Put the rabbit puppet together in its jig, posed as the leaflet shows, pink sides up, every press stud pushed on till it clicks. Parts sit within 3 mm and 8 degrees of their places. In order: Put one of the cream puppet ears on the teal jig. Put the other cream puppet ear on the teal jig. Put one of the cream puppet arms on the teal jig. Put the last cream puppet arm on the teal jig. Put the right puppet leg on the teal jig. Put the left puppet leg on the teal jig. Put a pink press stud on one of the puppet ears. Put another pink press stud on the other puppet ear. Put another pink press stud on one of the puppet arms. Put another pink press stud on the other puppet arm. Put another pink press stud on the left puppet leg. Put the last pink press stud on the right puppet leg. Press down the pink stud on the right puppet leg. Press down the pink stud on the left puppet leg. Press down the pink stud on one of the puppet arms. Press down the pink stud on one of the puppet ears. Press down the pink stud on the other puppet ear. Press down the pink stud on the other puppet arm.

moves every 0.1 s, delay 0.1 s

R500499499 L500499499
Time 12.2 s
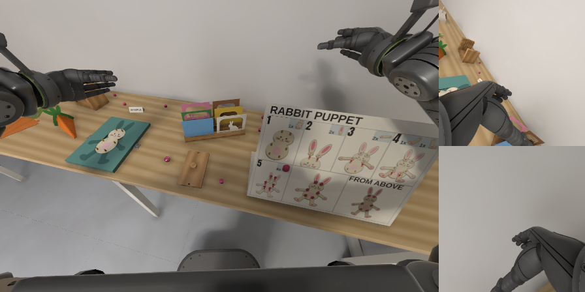C550 R567529354435521573574495567081t513490603i518589604m503590605r489590602l476588586e624563264 L434544341581521554558472424081t513510603i518411604m503411605r489410602l476412586e375572249 E498550

E492500
E473501
E443501
E411502
E381502
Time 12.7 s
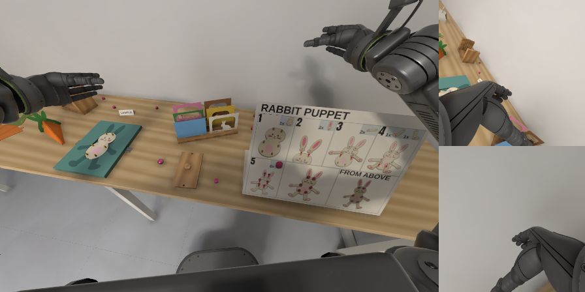C551 R555529360429521567567495574081t513490603i518589604m503590605r489590602l476588586e620563275 L424544334576521561565472429081t513510603i518411604m503411605r489410602l476412586e374571237 E493550

E359503
E344503
E338503
E342503
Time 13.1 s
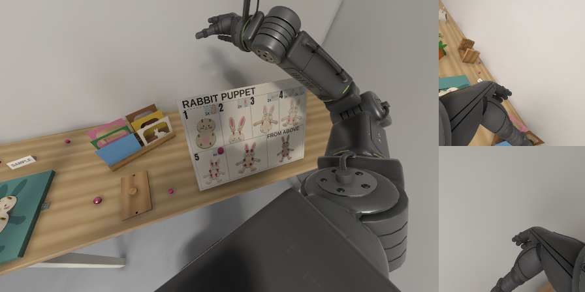C551 R479528370404521520519495598081t513490603i518589604m503590605r489590602l476588586e580562331 L381544280533521592592472473081t513510603i518411604m503411605r489410602l476412586e389571170 E462551

L501500499 E356503
E379503
E408502
E443501
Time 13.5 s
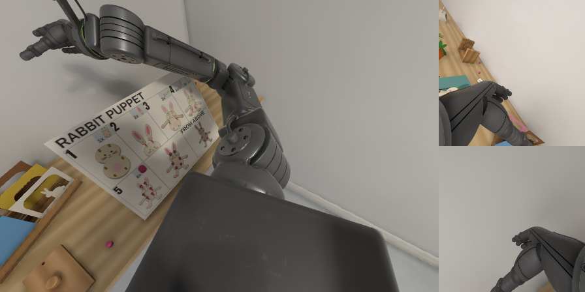C552 R401528331411521459458495590081t513490603i518589604m503590605r489590602l476588586e505562359 L375544200472521594590472533081t513510603i518411604m503411605r489410602l476412586e446571116 E426552

hold
hold
hold
hold
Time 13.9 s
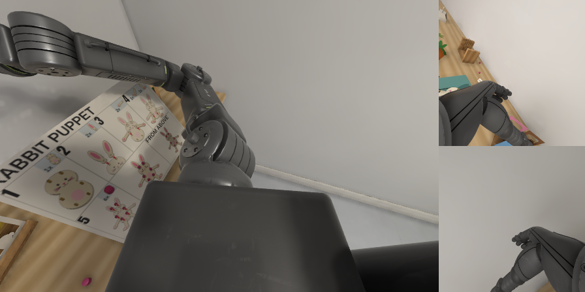C552 R384528310420521443441495581081t513490603i518589604m503590605r489590602l476588586e480562357 L383544176455521587582472549081t513510603i518411604m503411605r489410602l476412586e469571108 E415552

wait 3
E507500
E524499
E547498
E573497
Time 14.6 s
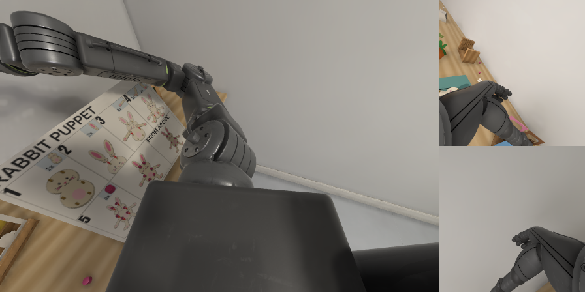C552 R386528312419521445443495582081t513490603i518589604m503590605r489590602l476588586e483562358 L382544179457521588583472548081t513510603i518411604m503411605r489410602l476412586e466571109 E416552

E599496
E622495
E643494
E659493
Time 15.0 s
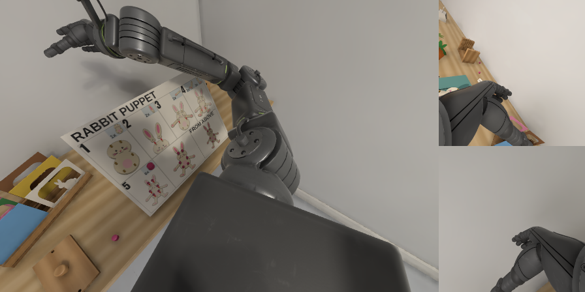C551 R423528348405521478476495597081t513490603i518589604m503590605r489590602l476588586e530562355 L371544224491521597595472515081t513510603i518411604m503411605r489410602l476412586e425571129 E437551

E672493
E679492
E683492
E682492
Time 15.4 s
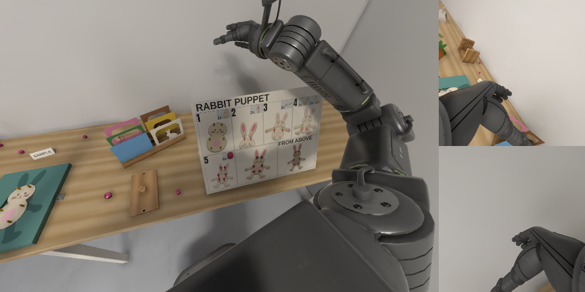C549 R517529370413521544544495589081t513490603i518589604m503590605r489590602l476588586e603563306 L398545309556521580582472450081t513510603i518411604m503411605r489410602l476412586e377572201 E477549

E676493
E665493
E650494
E631494
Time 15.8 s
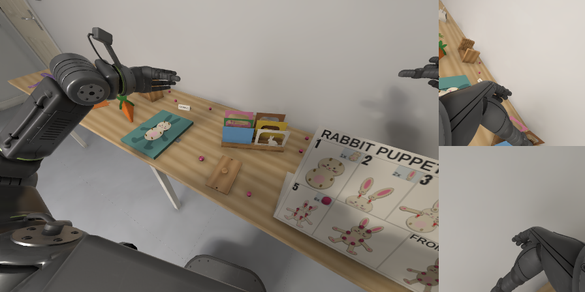C548 R608530320467521592594495534081t513490603i518589604m503590605r489590602l476588586e627564214 L480545357596521519525472407081t513510603i518411604m503411605r489410602l476412586e391573294 E520548

E609495
E585496
E558498
hold
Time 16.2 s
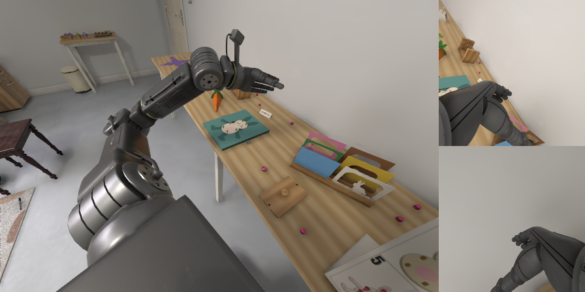C546 R638530255516521596599495484081t513490603i518589604m503590605r489590602l476588586e604564154 L545546351593521470477472407081t513510603i518411604m503411605r489410602l476412586e436573339 E550546

hold
hold
hold
hold
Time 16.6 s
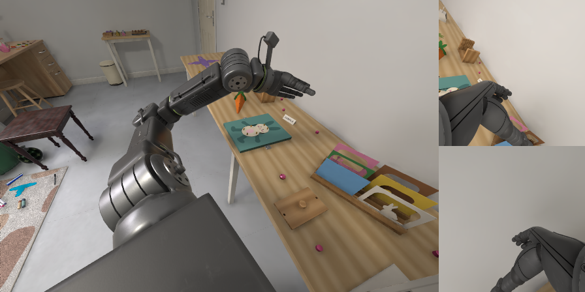C546 R640530240527521594596495474081t513490603i518589604m503590605r489590602l476588586e595564143 L558546345589521460466472410081t513510603i518411604m503411605r489410602l476412586e448573345 E556546

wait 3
Li499500500m500511500r500504501
Li497500500m500533492r500524499l501513505
Li496500500m501547473r501551481l504539502
Li496500500m502539461r502549460l506553481
Lm502519467r503529457l505539461
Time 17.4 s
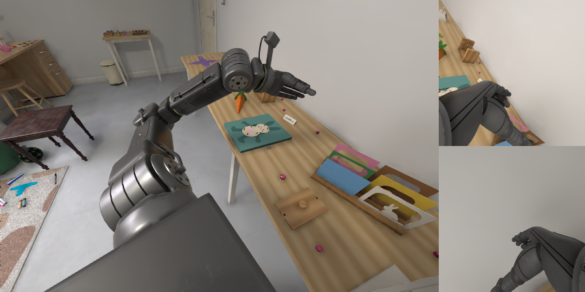C546 R640530240527521594596495474081t513490603i518589604m503590605r489590602l476588586e595564143 L558546345589521460466472410070t513510603i515411604m504444596r488438600l478429591e449573345 E556546

Ll503516465
Lm500501494r500500490l501501483
Lr500499497l500498495
L497501502501501501500t500496501i500509501r500499498l500499497
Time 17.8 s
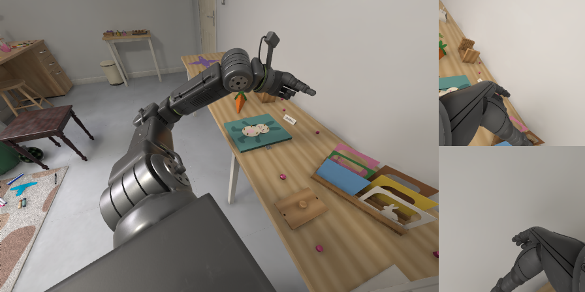C546 R640530240527521594596495474081t513490603i518589604m503590605r489590602l476588586e595564143 L558546345589521460466472410061t513511603i513411604m505463563r491467557l482468553e449573345 E556546

L493503508502503504500t500490501i500514501r500500499
L488507517504506508500t500489501i500515501
L480512528507511512500t500487500i500513500
L473517539510515516500t500488500i500513500
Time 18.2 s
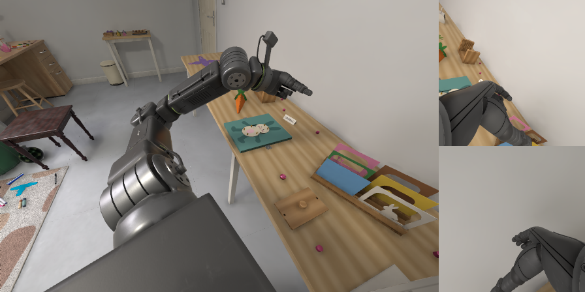C546 R640530240527521594596495474081t513490603i518589604m503590605r489590602l476588586e594564143 L556547347587525458465472411045t513502605i513425605m505463563r491466556l482467550e447572345 E556546

L467522547514518520500t500488500i500507500
L464524552517520521500t500488500i500505500
L462525553519521522500t500493500i500508499m500500499r500500499
R499500499 L462526554520522521500t500502500i500501500r500500499e497472503
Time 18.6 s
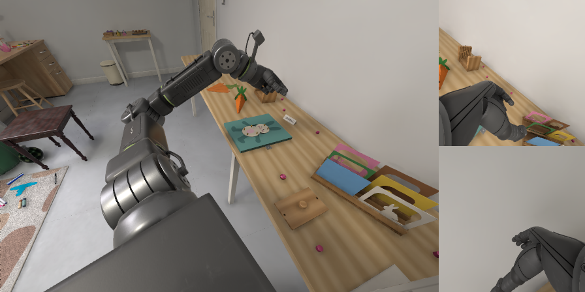C546 R641530240527521594596495474081t513490603i518589604m503590605r489590602l476588586e595564143 L547555361571547448455475414025t513488605i513436605m505463563r491466556l482467550e442568344 E556546

L461526554522522520500t500499500i500501500r501500500e503476505
L461527554523521519500t501489498i501510498r500500499e508483506
L460527553525521517500t500499500i499500500m500500501r500500501e511492506
L461528553526521516500t499500500i500497500e512495506
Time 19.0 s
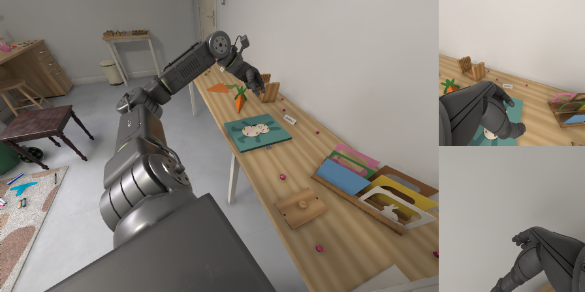C546 R640530240527521594596495474081t513490603i518589604m503590605r489590602l476588586e594564143 L534564379545572448439482423019t513483604i513441605m505464562r492466555l482467550e443560345 E556546

L461528552527522515500t499503501i499494501r500500501e511496505
L462528551527521513500e508494504
L463527549527521512500e508497503
L466525545526519510500e507499503
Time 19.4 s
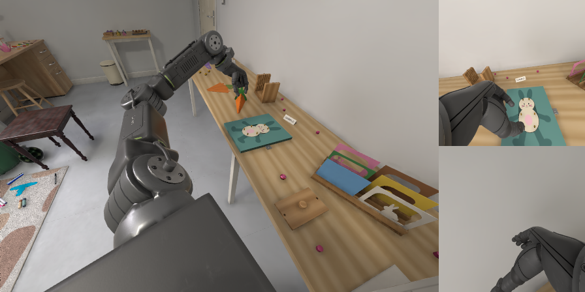C546 R640530240527521594596495474081t513490603i518589604m503590605r489590602l476588586e594564142 L522573394524589460426490433020t512483605i513438605m505464563r492466556l482467550e446559347 E556546

L472521537522516507500
L479516528517512505500
L486510518511507503500
L492506510507504502500
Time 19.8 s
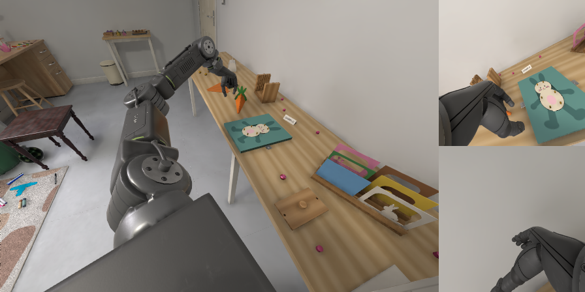C546 R640530240527521594596495474081t513490603i518589604m503590605r489590602l476588586e594564142 L511581409509598482414498448020t512483605i512438605m505464563r492466556l482467550e448559347 E556546

hold
hold
hold
hold
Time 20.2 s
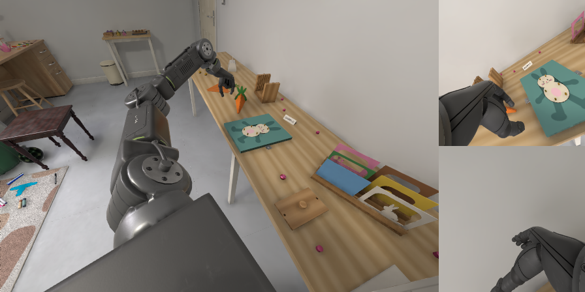C546 R640530240527521594596495474081t513490603i518589604m503590605r489590602l476588586e594564142 L509583413506599489412500453020t512483605i512438605m505464563r492466556l482467550e448559347 E556546

hold
hold
L499498498
L499498497
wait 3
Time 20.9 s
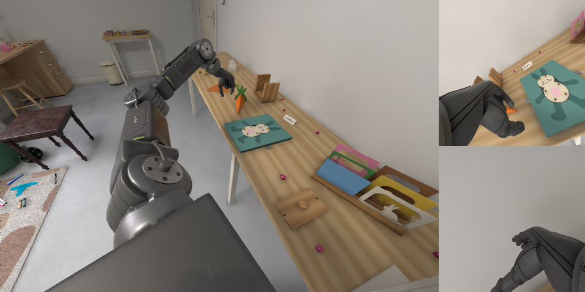C546 R640530240527521594596495474081t513490603i518589604m503590605r489590602l476588586e594564142 L508583413506599489412500453020t512483605i512438605m505464563r492466556l482467550e447559347 E556546

hold
B500500498
B499501492
B498503485
B497504479
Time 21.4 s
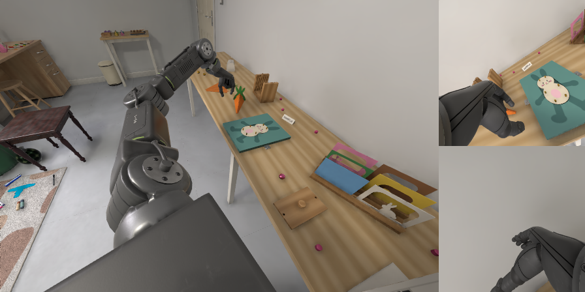C546 R640531240527521594596495474081t513490603i518589604m503590605r489590602l476588586e595564143 L508583413506599489412500453020t512483605i512438605m505464563r492466556l482467550e447559347 E556546

B496505473
B496506466
B495508460
B494509454
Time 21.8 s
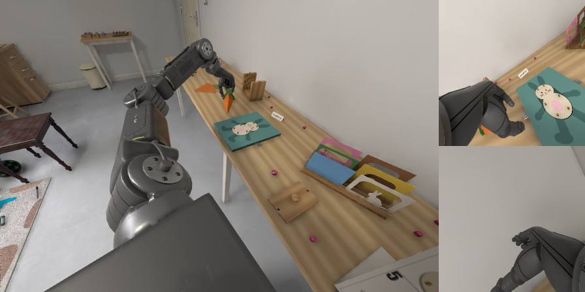C546 R640530240527521594596495474081t513490603i518589604m503590605r489590602l476588586e594564142 L508583413506599489412500453020t512483605i512438605m505464563r492466556l482467550e447559347 E556546

B494509449
B493510443
B492511438
B492513434
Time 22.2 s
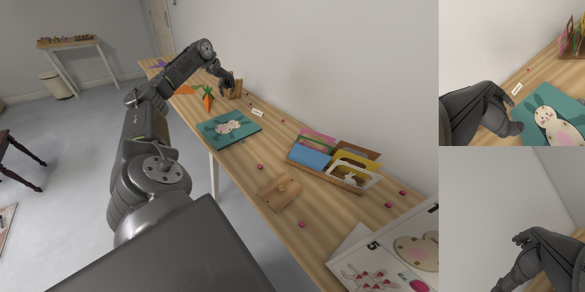C546 R640531240527521594596495474081t513490603i518589604m503590605r489590602l476588586e597564145 L508583413506599489412500453020t512483605i512438605m505464563r492466556l482467550e445559346 E556546

B492513430
B491514426
B491514422
B490515419
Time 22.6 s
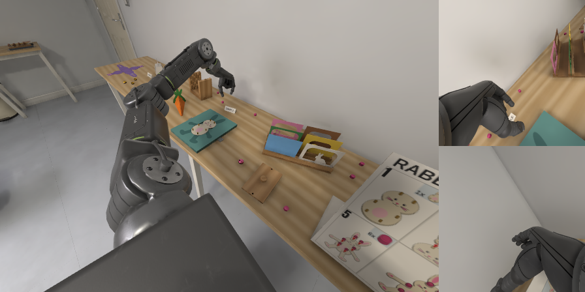C546 R640531240527521594596495474081t513490603i518589604m503590605r489590602l476588586e597564145 L508583413506599489412500453020t512483605i512438605m505464563r492466556l482467550e445559346 E556546

B490516417
B490516415
B490516414
B490516413
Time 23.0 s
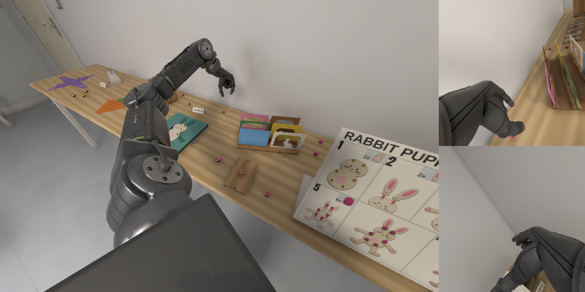C546 R640530240527521594596495474081t513490603i518589604m503590605r489590602l476588586e598564146 L508583413506599489412500453020t512483605i512438605m505464563r492466556l482467550e444559345 E556546

B490517413
B490517412
B489516413
B489516414
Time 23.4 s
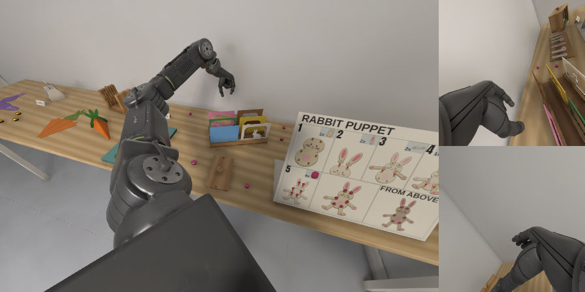C546 R640530240527521594596495474081t513490603i518589604m503590605r489590602l476588586e598564146 L508583413506599489412500453020t512483605i512438605m505464563r492466556l482467550e444559345 E556546

B490516416
B491516418
B491515421
B491514424
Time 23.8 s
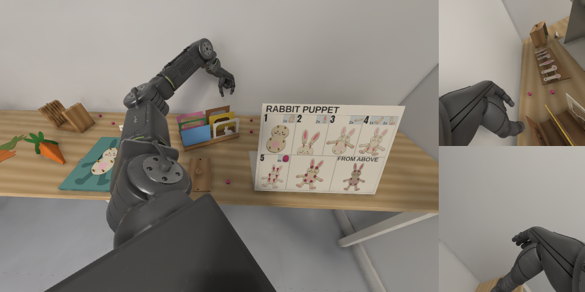C546 R640530240527521594596495474081t513490603i518589604m503590605r489590602l476588586e598564145 L508583413506599489412500453020t512483605i512438605m505464563r492466556l482467550e445559346 E556546

B491513427
B491513431
B492512436
B493511441
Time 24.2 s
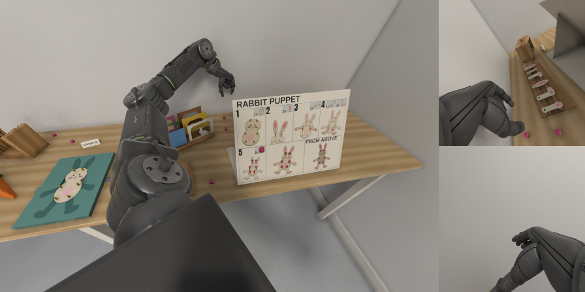C546 R640530240527521594596495474081t513490603i518589604m503590605r489590602l476588586e594564143 L508583413506599489412500453020t512483605i512438605m505464563r492466556l482467550e447559347 E556546

B494510445
B494509450
B494508457
B495507463
